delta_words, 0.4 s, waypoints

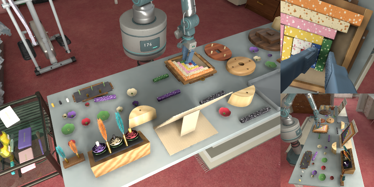R 247 829 1073, 1 100 0, -42 1 91, 22. Base. Camera 860, -3 73 69, 100 5 0

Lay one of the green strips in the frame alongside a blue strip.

R left 4 up 17 away 4 cw 1 open 5 B500500500
